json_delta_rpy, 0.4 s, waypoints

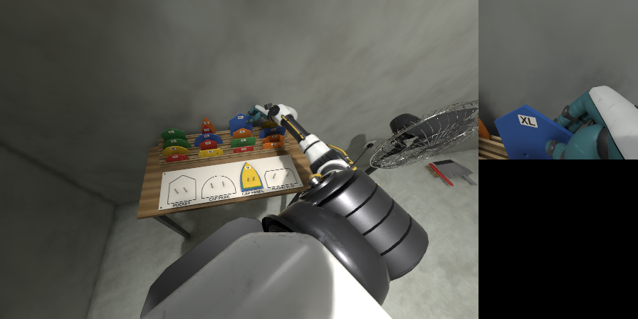R 549 -477 153, 42 58 -70, 88 -44 16, 0, tips 17 40 123, 21 54 126, 4 52 124, -13 49 121, -27 50 109. Base. Head -37 55. Camera 51 -50 727, 46 -34 -82, -60 -80 0

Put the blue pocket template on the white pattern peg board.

{"arm": {"position": {"x": 22.2, "y": 32.7, "z": 89.6}, "rotation": {"roll": 2.5, "pitch": 5.0, "yaw": -1.0}, "grip": 0.01, "thumb": {"thumb_x": 4.6, "thumb_y": 37.7, "thumb_z": -22.9}, "index": {"index_x": -2.6, "index_y": -24.2, "index_z": -12.6}, "middle": {"middle_x": 0.6, "middle_y": -10.1, "middle_z": -5.4}, "ring": {"ring_x": 1.1, "ring_y": -4.0, "ring_z": -1.7}, "little": {"little_x": 0.3, "little_y": -0.4, "little_z": -0.1}}, "base": {"forward": -0.1, "left": -0.2, "turn_left": 0.1}, "head": {"pan": 0.4, "tilt": -0.2}}
